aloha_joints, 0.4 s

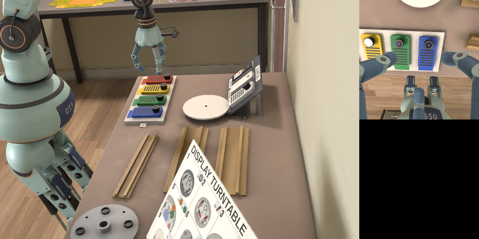R joints -6 18 118 -1 38 124, 414 41 187, 1 0 -100, -47 -88 0, 70, tips 0 -43 147, 37 22 147, -37 21 147. Torso joints 309. Base. Camera 728 -1278 803, -15 84 -53, 99 12 -10
[-0.097, 0.316, 2.062, -0.014, 0.666, 2.167, 0.49, 0.000, -0.043, 0.147, 0.037, 0.022, 0.147, -0.037, 0.021, 0.147, 0.309, 0.000, 0.000, 0.000]

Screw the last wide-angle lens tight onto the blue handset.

[-0.207, 0.335, 1.995, -0.026, 0.719, 2.286, 0.50, 0.000, -0.043, 0.147, 0.037, 0.022, 0.146, -0.037, 0.022, 0.147, 0.309, 0.000, 0.000, 0.000]
